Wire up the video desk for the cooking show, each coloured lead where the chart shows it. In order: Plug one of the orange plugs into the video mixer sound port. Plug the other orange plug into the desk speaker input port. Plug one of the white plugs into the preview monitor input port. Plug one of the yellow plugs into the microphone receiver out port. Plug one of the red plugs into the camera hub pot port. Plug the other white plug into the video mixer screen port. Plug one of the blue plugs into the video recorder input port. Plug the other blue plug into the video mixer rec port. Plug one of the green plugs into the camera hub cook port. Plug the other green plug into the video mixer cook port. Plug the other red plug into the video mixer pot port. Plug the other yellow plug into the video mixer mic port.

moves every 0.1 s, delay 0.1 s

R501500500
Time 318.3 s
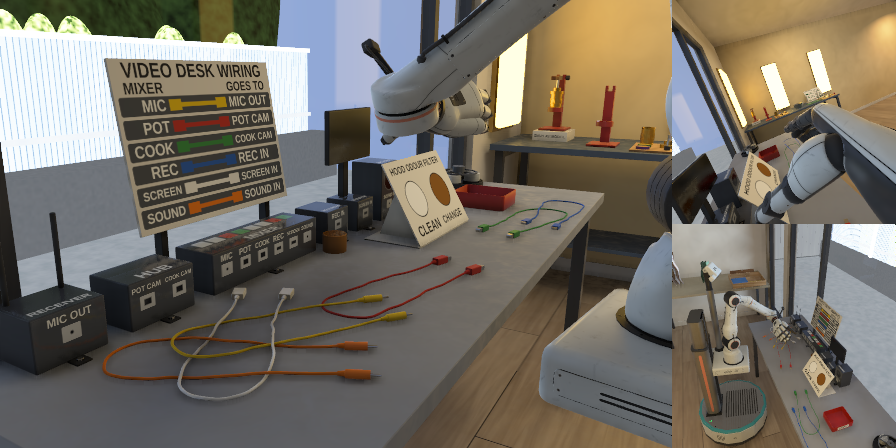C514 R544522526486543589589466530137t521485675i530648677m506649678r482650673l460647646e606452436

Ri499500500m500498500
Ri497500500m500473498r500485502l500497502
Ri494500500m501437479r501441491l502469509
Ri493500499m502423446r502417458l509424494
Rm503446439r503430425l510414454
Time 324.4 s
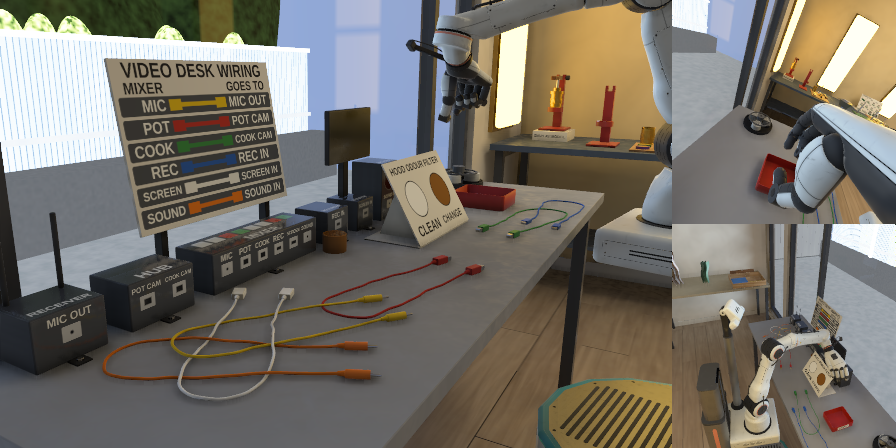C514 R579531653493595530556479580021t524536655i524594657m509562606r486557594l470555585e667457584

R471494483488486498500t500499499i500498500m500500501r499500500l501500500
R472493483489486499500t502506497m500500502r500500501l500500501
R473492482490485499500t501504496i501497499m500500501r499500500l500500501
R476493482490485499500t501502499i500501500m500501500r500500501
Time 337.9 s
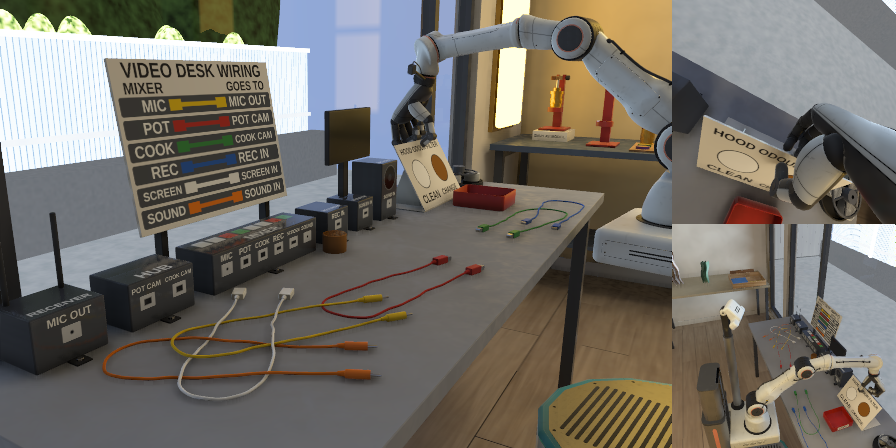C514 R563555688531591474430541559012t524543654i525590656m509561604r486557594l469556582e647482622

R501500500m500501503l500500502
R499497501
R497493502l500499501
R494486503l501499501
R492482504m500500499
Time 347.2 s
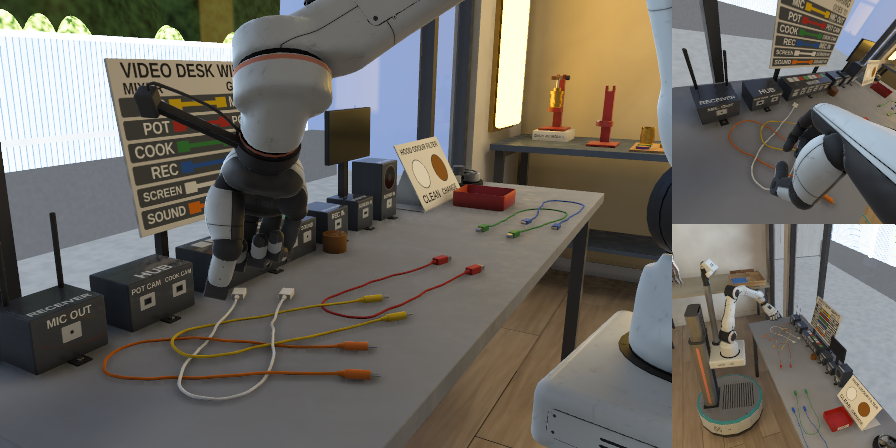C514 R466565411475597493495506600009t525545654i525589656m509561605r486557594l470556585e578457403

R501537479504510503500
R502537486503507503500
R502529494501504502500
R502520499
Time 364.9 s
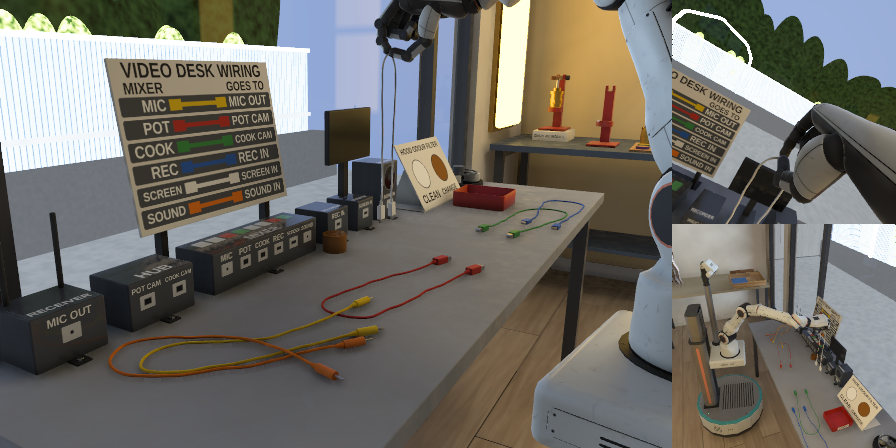C514 R530491585449584517430447547000t525556655i527574657m510564590r485561581l469559573e602468462

hold
hold
hold
hold
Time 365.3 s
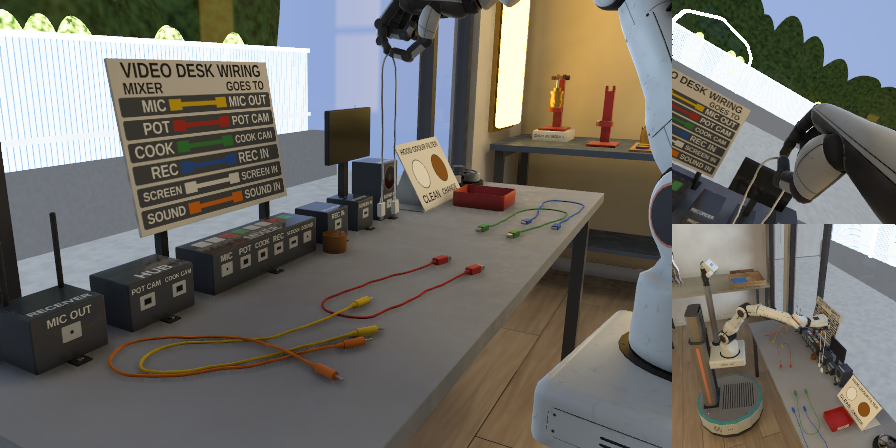C514 R530491585449584517430447547000t525556655i527574657m510564590r485561581l469559573e602468462

hold
hold
hold
hold
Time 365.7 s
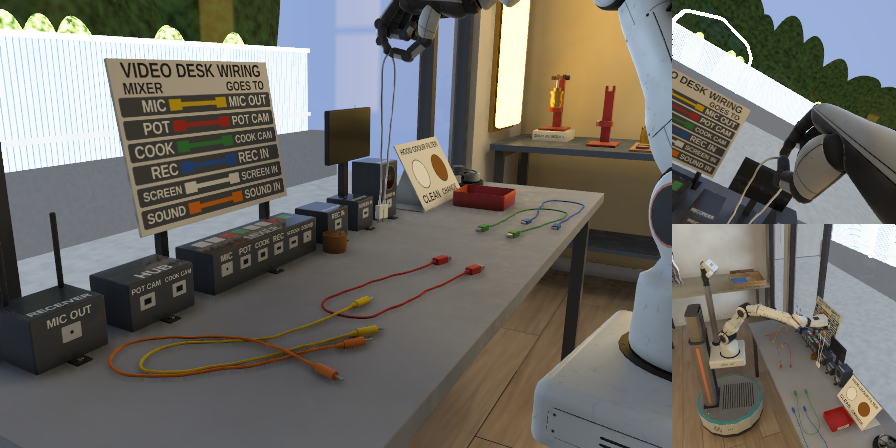C514 R530491585449584517430447547000t525556655i527574657m510564590r485561581l469559573e602468462

hold
hold
hold
hold
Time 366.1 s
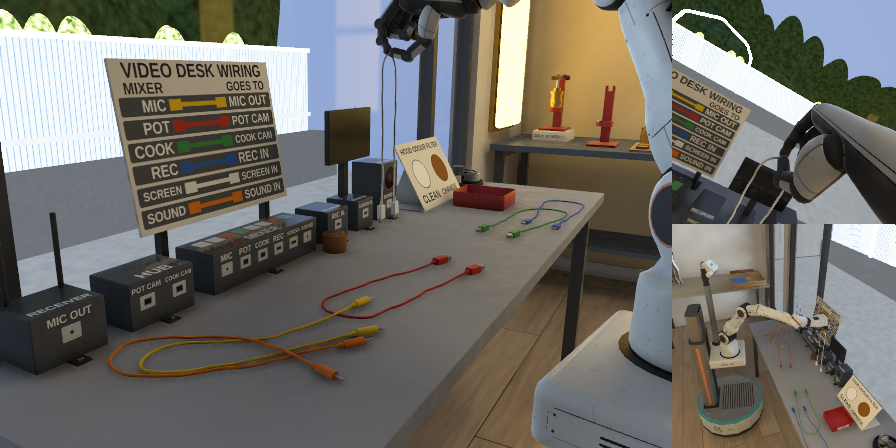C514 R530491585449584517430447547000t525556655i527574657m510564590r485561581l469559573e602468462

hold
hold
hold
hold
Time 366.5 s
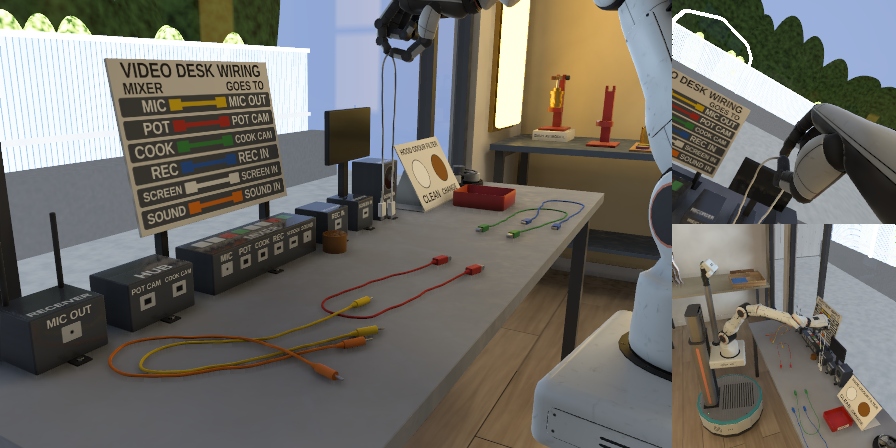C514 R530491585449584517430447547000t525556655i527574657m510564590r485561581l469559573e602468462

hold
hold
hold
hold
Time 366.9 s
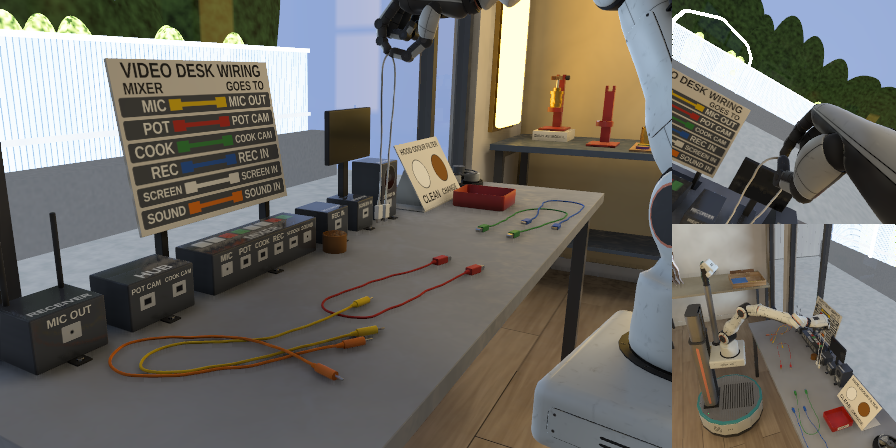C514 R530491585449584517430447547000t525556655i527574657m510564590r485561581l469559573e602468462

hold
hold
hold
hold
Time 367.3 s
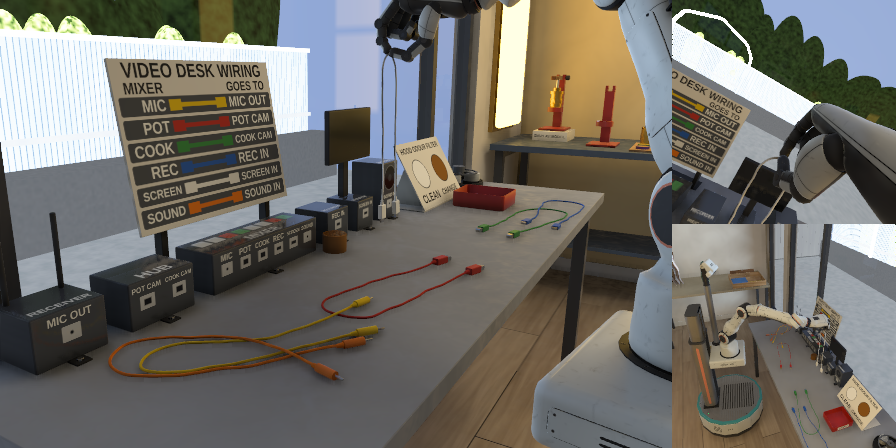C514 R530491585449584517430447547000t525556655i527574657m510564590r485561581l469559573e602468462

hold
hold
hold
hold
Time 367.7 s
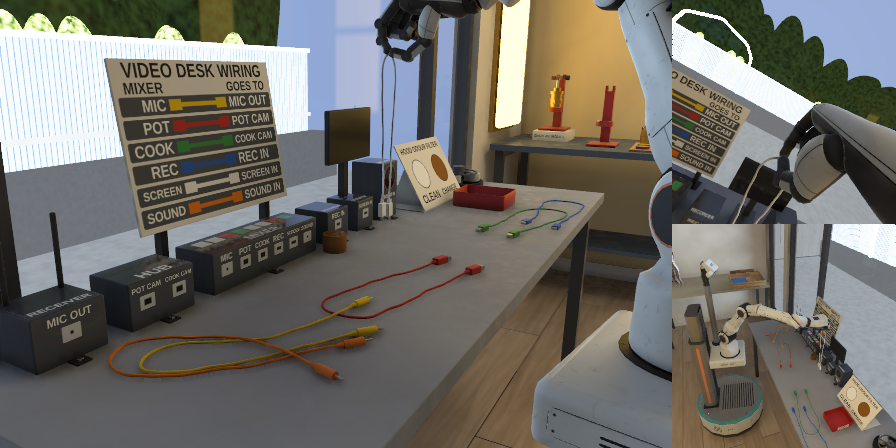C514 R530491585449584517430447547000t525556655i527574657m510564590r485561581l469559573e602468462

hold
hold
hold
hold
